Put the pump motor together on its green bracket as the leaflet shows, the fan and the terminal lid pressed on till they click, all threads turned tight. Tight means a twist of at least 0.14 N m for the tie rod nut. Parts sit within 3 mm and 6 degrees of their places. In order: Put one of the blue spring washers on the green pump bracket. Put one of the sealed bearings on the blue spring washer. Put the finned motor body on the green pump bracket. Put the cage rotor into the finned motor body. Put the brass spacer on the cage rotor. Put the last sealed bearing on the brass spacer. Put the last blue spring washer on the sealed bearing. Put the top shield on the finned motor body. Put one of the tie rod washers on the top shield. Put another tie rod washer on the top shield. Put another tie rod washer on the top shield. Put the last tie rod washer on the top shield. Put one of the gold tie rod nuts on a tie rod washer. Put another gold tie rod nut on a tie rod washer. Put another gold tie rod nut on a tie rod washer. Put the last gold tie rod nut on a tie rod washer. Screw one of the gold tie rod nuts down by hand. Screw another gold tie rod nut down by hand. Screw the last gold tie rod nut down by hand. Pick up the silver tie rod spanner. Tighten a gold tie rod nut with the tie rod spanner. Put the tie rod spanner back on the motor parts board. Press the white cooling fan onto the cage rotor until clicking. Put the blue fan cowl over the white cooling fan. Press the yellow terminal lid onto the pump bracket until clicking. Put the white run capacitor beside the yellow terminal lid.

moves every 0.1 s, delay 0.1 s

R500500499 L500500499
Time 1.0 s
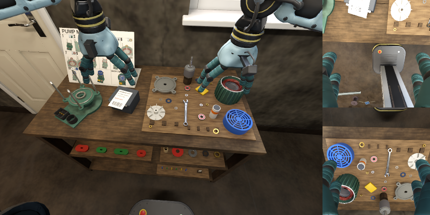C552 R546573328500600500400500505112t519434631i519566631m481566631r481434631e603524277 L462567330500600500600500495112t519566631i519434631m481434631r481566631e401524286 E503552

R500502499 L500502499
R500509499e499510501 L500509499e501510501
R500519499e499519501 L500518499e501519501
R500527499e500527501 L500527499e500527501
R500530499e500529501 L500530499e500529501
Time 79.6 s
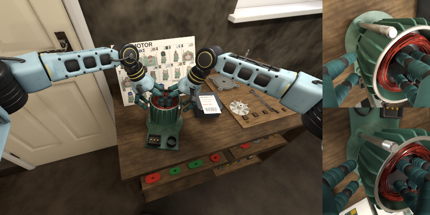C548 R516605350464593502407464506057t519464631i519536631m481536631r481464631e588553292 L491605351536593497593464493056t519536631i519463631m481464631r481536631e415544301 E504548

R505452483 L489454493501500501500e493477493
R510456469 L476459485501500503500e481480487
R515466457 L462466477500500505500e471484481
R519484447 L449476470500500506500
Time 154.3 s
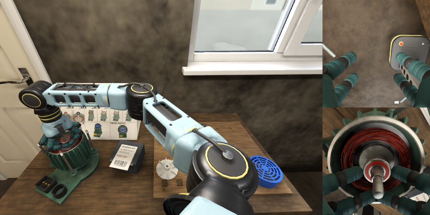C535 R410607340502600500566499575034t519476609i519526611m481508608r481492608e486556339 L398584169500600500547500588056t519536631i519464631m481463631r481536631e441562115 E438534

Rt500499501i500501501m500515503
Rt500502498i500495495
Ri500494495
hold
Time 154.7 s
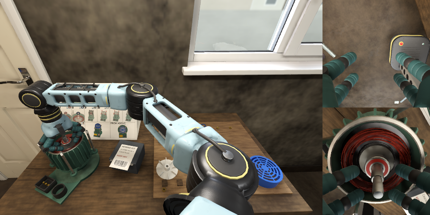C535 R410606340501600500566499575042t519472612i519530614m481525611r481474611e486555339 L398584169500600500547500588056t519536631i519464631m481463631r481536631e441562115 E438534

hold
hold
R502485500t500502498i500497498m500498498r500502498
R503471501t500502499i500497499m500497499r500503499
R508462503500499500500t500502498i500498498m500498498r500502498e505482501
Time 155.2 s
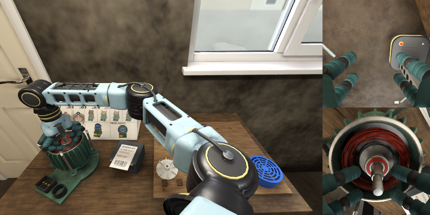C535 R410605340501600500566499575036t519474610i519526611m481526611r481474611e486555339 L398584169500600500547500588056t519536631i519464631m481463631r481536631e441562115 E438534

R516461506500498500500i500498499m500498499r500502499
R530470512500497500500i500499499m500500499r500500499
R544480518500495500500
R556493524500494500500
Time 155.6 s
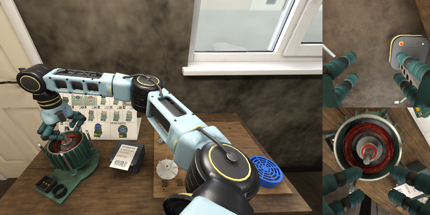C535 R416594343501600501564499577032t519476609i519524610m481524609r481476609e490550341 L398584169500600500547500588056t519536631i519464631m481463631r481536631e441562115 E438534

R563504527500494500500
R567512528500494499500
R568516527499493499500
R568518527499493499500
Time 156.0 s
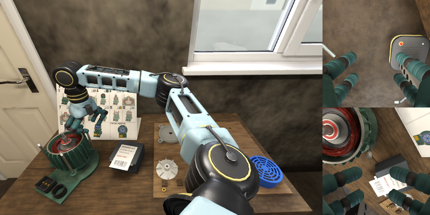C535 R434594351500600501558499581032t519476609i519524609m481525609r481475609e507552348 L398584169500600500547500588056t519536631i519464631m481463631r481536631e441562115 E438534

R568518527499493499500
R568518528500493499500
R568518528500493499500
R568518527500493499500
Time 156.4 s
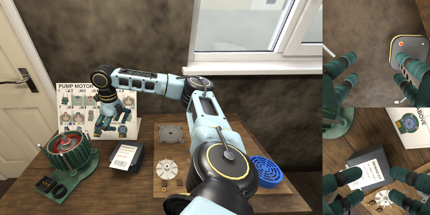C535 R455600360500600501552499586032t519476609i519524609m481525609r481475609e528555350 L398584169500600500547500588056t519536631i519464631m481463631r481536631e441562115 E438534

R568518527500493499500
R568518527500493499500
R567518527500494499500
R567518527500494499500
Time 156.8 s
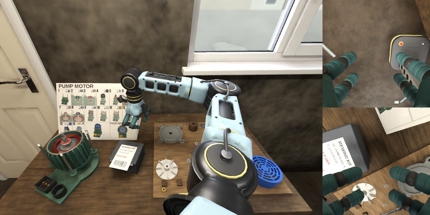C535 R474605368500600501546499589032t519476609i519524609m481525609r481475609e547557346 L397584169500600500547500588056t519536631i519464631m481463631r481536631e441562115 E438534

R567517527500494500500e542503477 Le501500500
R567517527500493500500e538504476
R567517527500493500500
R567518526500493499500
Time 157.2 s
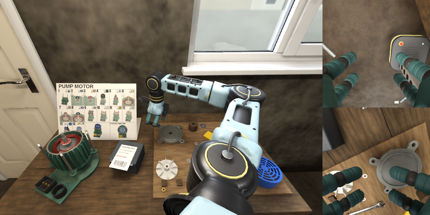C535 R497612378500600501538499592032t519476609i519524609m481525609r481475609e561558339 L397584169500600500547500588056t519536631i519464631m481463631r481536631e440562115 E438534

R567517527500493499500
R567517527500493500500
R567517527500493500500
R567517526500493500500e513502485
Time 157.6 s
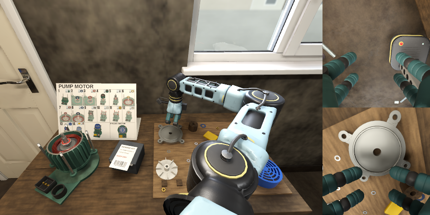C535 R518618387500600500531500595032t519476609i519524609m481525609r481475609e570558332 L397584169500600500547500588056t519536631i519464631m481463631r481536631e440562115 E438534

R567517526501494499500e510503490
R566517527501494499500e506504493
R566517527501493499500
R566517527501493500500
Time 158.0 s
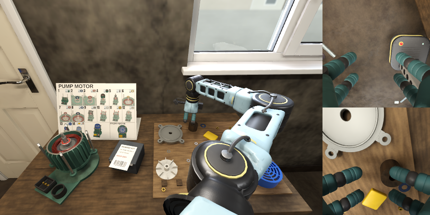C535 R539623396500600500524500597032t519476609i519524609m481525609r481475609e574558328 L397584169500600500547500588056t519536631i519464631m481463631r481536631e440562115 E438534

R566517526501493500500
R562516525501494500500
R555514522501494499500
R538509516
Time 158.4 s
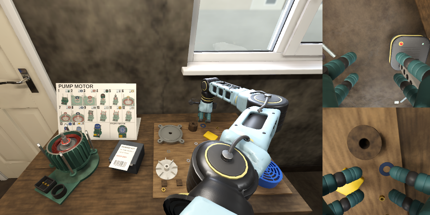C535 R559629404499600499517501599032t519476609i519524609m481525609r481475609e572559330 L397584169500600500547500588056t519536631i519464631m481463631r481536631e440562115 E438534

hold
hold
hold
hold
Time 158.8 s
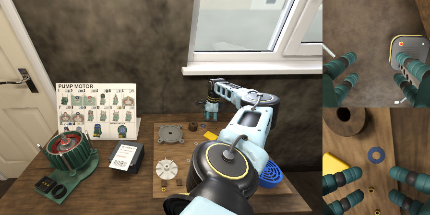C535 R567631407500600500514500599032t519476609i519524609m481525609r481475609e570560332 L397584169500600500547500588056t519536631i519464631m481463631r481536631e440562115 E438534

hold
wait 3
R499499498
hold
hold
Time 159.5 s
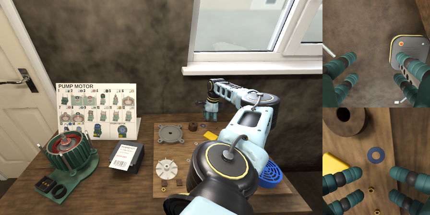C535 R566631407500600500514500599032t519476609i519524609m481525609r481475609e570560332 L397584169500600500547500588056t519536631i519464631m481463631r481536631e440562115 E438534

hold
hold
R500510500
R500521500
R500531500
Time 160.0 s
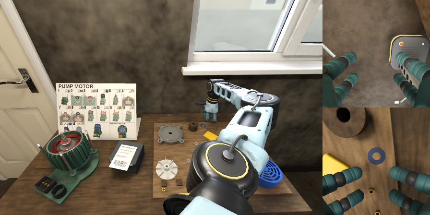C535 R566631407500600500514500599032t519476609i519524609m481525609r481475609e570560332 L397584169500600500547500588056t519536631i519464631m481463631r481536631e440562115 E438534

R500533500
R501527500500500500500
R501518500
R501510500
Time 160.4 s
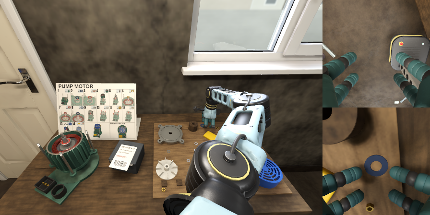C535 R566642407500600500514500599032t519476609i519524609m481525609r481475609e567562335 L397584169500600500547500588056t519536631i519464631m481463631r481536631e440562114 E438534

hold
hold
Ri500501500
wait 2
Rt500505500i500495500m500495500r500505500
hold
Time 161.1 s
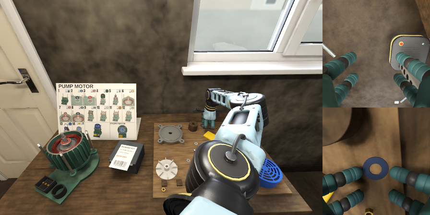C535 R566644407500600500514500599033t519476609i519524609m481524609r481475609e565563336 L397584169500600500547500588056t519536631i519464631m481463631r481536631e440562115 E438534

Rt500505500i500495500m500495500r500505500
Rt500505500i500495500m500495500r500505500
Rt500505500i500495500m500495500r500505500
Rt500499500i500499500m500495500r500505500
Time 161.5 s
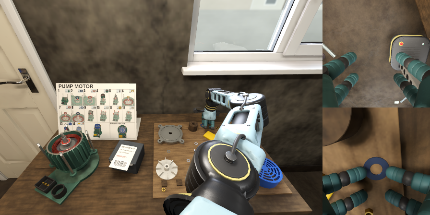C535 R566644407500600500514500599022t519481609i519519609m481519609r481481609e565563336 L397584169500600500547500588056t519536631i519464631m481463631r481536631e440562115 E438534

Ri500500499m500495500r500505500
Rt500499499i500500499m500495500r500505500
Rm500495500r500505500
Rm500495500r500505500
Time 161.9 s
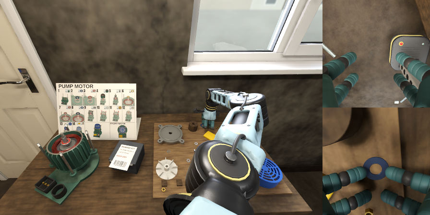C535 R566644407500600500514500599022t519481609i519519609m481513609r481487609e565563336 L397584169500600500547500588056t519536631i519464631m481463631r481536631e440562115 E438534

Rm500495500r500505500
Rm500495500r500505500
Rm500496500r500505500
Rt500502499i500497499m500499498r500501498
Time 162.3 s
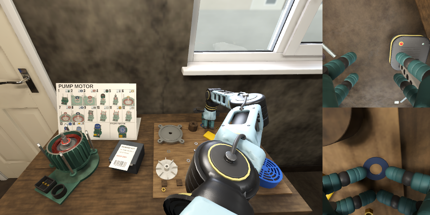C535 R566644407500600500514500599022t519481609i519519609m481508609r481492609e565563336 L397584169500600500547500588056t519536631i519464631m481463631r481536631e440562115 E438534

Rt500504499i500495498m500497497r500503497
hold
hold
hold
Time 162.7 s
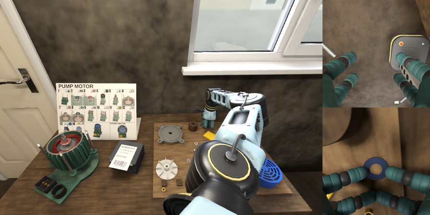C535 R566644407500600500514500599021t519482609i519519609m481506608r481494608e565563336 L397584169500600500547500588056t519536631i519464631m481463631r481536631e440562115 E438534

R500496499
R500491499
R498483499
R496475498
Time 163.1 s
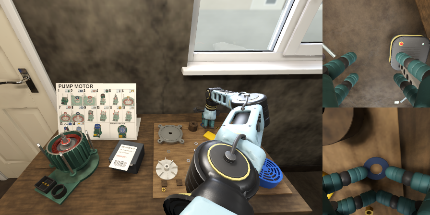C535 R566642407500600500514500599021t519482609i519519609m481506608r481494608e566562335 L397584169500600500547500588056t519536631i519464631m481463631r481536631e440562114 E438534

R490471495
R484469492
R476470489
R469472486e512497489
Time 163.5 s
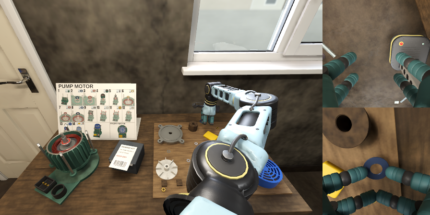C535 R563634406500600500514500599021t519482609i519519609m481506608r481494608e569560332 L397584169500600500547500588056t519536631i519464631m481463631r481536631e440562115 E438534

R460475482
R451477479
R443479476
R438481473
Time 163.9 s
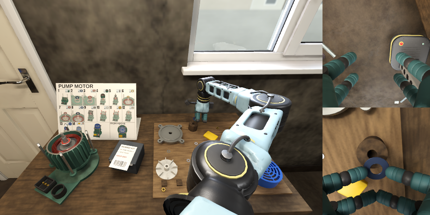C535 R552627401500600500514500599021t519482609i519519609m481506608r481494608e573559329 L397584169500600500547500588056t519536631i519464631m481463631r481536631e440562115 E438534

R434482472
R433482471
R433483471
R433483471e486501515
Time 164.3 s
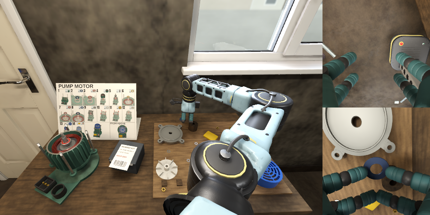C535 R530620392501600501514499599021t519482609i519519609m481506608r481494608e573557329 L397584169500600500547500588056t519536631i519464631m481463631r481536631e440562115 E438534

R433483471e482502517
R433483471e478502519
R433483471e474501521
R433483471
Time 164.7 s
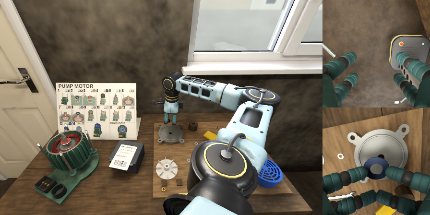C535 R511615384501600500514499599021t519482609i519519609m481506608r481494608e568557334 L397584169500600500547500588056t519536631i519464631m481463631r481536631e440562115 E438534

R434483472
R434483472
R434482472
R434482471
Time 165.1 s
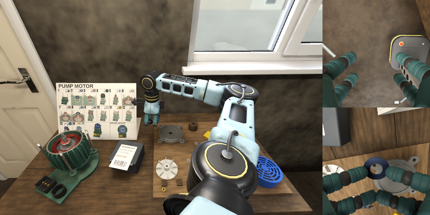C535 R490610376501600500514500599021t519482609i519519609m481506608r481494608e558557341 L397584169500600500547500588056t519536631i519464631m481463631r481536631e440562115 E438534

R434482471
R434483471
R434483472e443493513
R434483472e440492510
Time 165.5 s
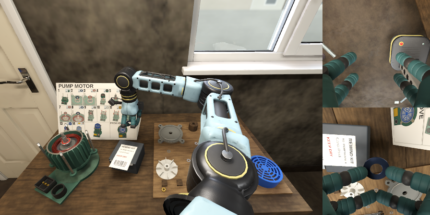C535 R469604367501600500514500599021t519482609i519519609m481506608r481494608e542557348 L397584169500600500547500588056t519536631i519464631m481463631r481536631e440562115 E438534

R435482472e438491506
R435483471e437492501
R434483471e436490496
R435484471
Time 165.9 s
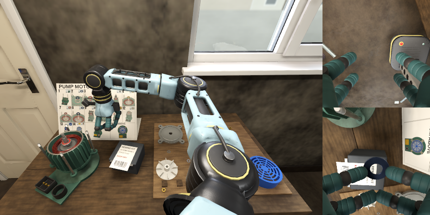C535 R445599357501600500514500599021t519482609i519519609m481506608r481494608e523555350 L398585169500600500547500588056t519536631i519464631m481463631r481536631e441562114 E438534

R436484473
R439487474
R445490476
R452494479
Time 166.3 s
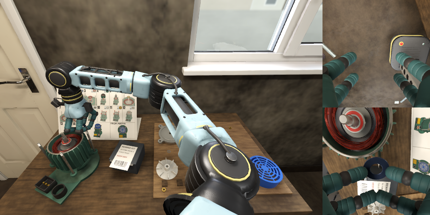C535 R425594348501600499514500599021t519482609i519519609m481506608r481494608e502552347 L398584169500600500547500588056t519536631i519464631m481463631r481536631e441562115 E438534

R462498484
R471501488
R482502493
hold
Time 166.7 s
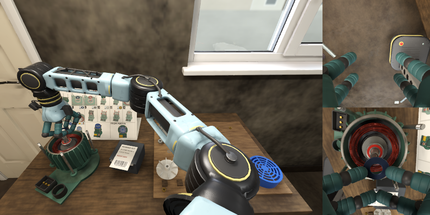C535 R412594343501600500514500599021t519482609i519519609m481506608r481494608e489551340 L398585169500600500547500588056t519536631i519464631m481463631r481536631e441563115 E438534

hold
hold
hold
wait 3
R503500501
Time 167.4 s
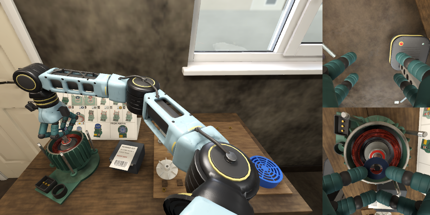C535 R411594343500600500514500599021t519482609i519519609m481506608r481494608e487551339 L398584169500600500547500588056t519536631i519464631m481463631r481536631e441563115 E438534

hold
hold
hold
hold
R502504500500501500500
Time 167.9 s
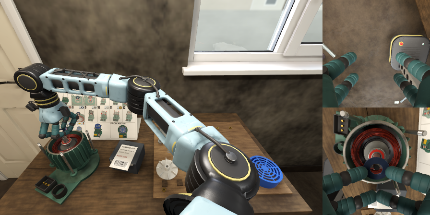C535 R411594343500600500514500599021t519482609i519519609m481506608r481494608e487551339 L398584169500600500547500588056t519536631i519464631m481463631r481536631e441563115 E438534

R502509500
R503513500
R503515500
R502516500
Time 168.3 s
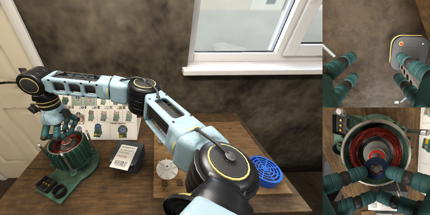C535 R411596343500600500515500599021t519482609i519519609m481506608r481494608e487552340 L398584169500600500547500588056t519536631i519464631m481463631r481536631e441563115 E438534

R502517500
R501517500
R501517500e500504500
R501514500
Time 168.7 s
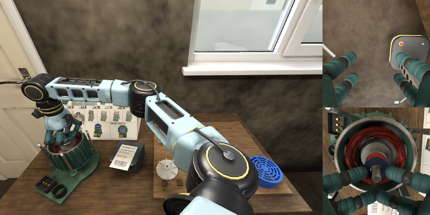C535 R411603343500600500515500599021t519482609i519519609m481506608r481494608e488554340 L398584169500600500547500588056t519536631i519464631m481463631r481536631e441563115 E438534

R502512500
hold
hold
hold
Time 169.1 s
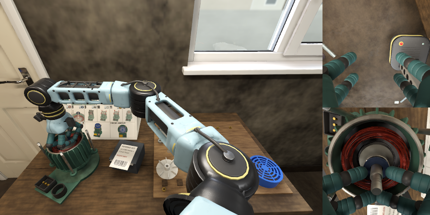C535 R412606343500600500515500599021t519482609i519519609m481506608r481494608e488555340 L398584169500600500547500588056t519536631i519464631m481463631r481536631e441562115 E438534

R501500500
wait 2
Rt500502499m500499499r500501499
Rt500498500i500500499m500507501r500493501
Rt500494501i500505501m500516502r500484502
Rt500492501i500507501m500518502r500482502
